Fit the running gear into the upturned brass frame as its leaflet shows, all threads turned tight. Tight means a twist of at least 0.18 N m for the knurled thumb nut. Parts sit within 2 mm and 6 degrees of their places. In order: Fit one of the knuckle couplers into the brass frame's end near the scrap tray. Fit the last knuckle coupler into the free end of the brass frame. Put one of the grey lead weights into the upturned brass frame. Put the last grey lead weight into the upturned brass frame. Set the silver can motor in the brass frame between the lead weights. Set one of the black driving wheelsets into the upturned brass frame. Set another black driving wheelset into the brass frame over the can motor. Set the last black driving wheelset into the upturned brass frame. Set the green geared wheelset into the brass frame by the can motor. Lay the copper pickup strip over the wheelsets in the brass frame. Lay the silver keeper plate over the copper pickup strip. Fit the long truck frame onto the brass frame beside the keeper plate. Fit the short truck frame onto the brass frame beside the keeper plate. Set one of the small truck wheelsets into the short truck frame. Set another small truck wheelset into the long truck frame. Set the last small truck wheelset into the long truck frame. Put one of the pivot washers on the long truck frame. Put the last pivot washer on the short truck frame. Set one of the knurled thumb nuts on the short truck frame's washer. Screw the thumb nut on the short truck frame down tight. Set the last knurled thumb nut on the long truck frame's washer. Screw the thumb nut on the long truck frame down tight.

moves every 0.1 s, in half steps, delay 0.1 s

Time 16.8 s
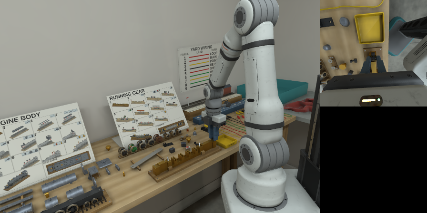C519 R552623470500600501554501416017e567495410

hold
R503504501
hold
R500504500
R498504501
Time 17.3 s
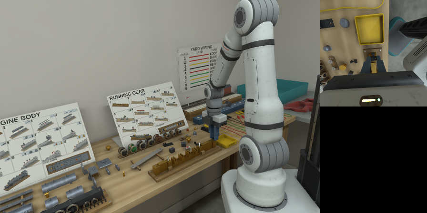C519 R552623471500600501553501416017e567495410

hold
hold
R496504499
R491504499
hold
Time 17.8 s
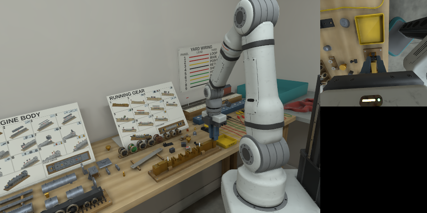C519 R552623471500600502554501416018e567495410

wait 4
R500504500
hold
hold
R504504499
R506504498
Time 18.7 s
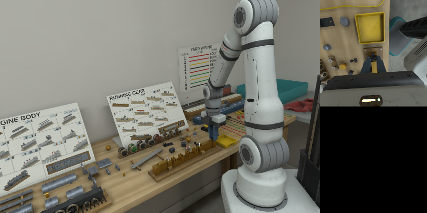C519 R552623470500600502554501416017e567495410

R505504496
hold
R504502499
R502502499
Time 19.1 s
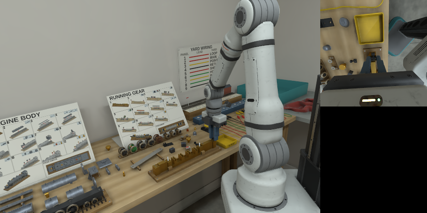C519 R552623470500600502554501416017e567495409

hold
R499502503
hold
hold
R497502505
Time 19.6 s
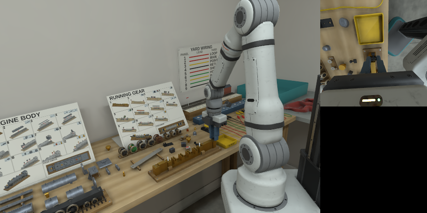C519 R552623470500600501554501416017e567495410

R498502507
R499502509
hold
hold
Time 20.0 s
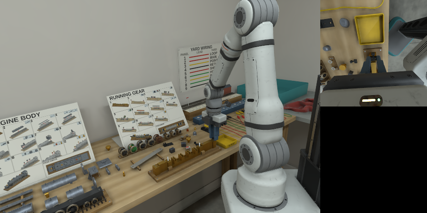C519 R552623471500600501554501416018e567495411

hold
hold
R497502499
hold
R499502498
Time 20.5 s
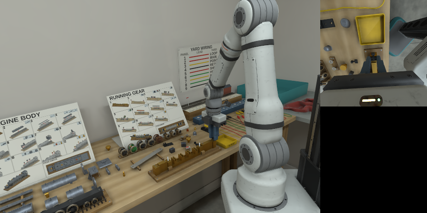C519 R552623471500600502554501416017e567495410

R499502498
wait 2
R497502499
R495502497
R496502499
hold
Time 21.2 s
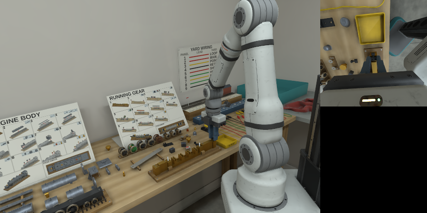C519 R552623471500600502554501416017e566495410

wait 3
R499502498
hold
hold
R501506497497500503500
R501510497496500506500
R501510497
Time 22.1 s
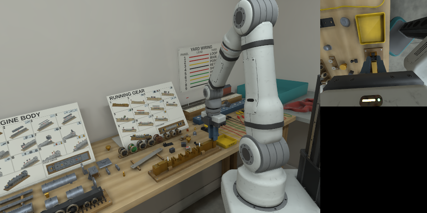C519 R552624471498600501554502416017e567495412

hold
R502502499
R504502499498500501500
hold
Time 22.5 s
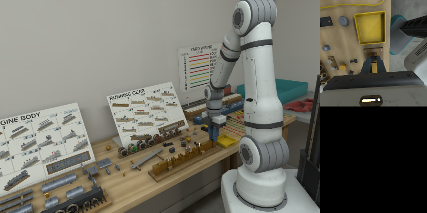C519 R552624471497600500554501416017e567495412

R504502499500500500510
R504502499500500500507
hold
hold
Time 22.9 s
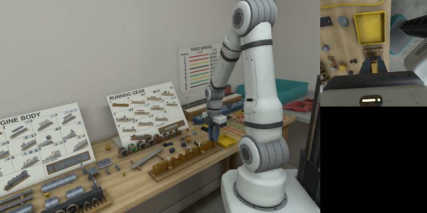C519 R552625471497600500553502416025e567495412

hold
hold
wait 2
R500490500
R498482501499498498508
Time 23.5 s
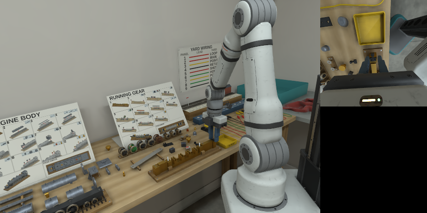C519 R552624471497600500554501416024e567495412

R495480504499486498500
R488484508500470500500
R480490515500450500500
R475496519500436500500
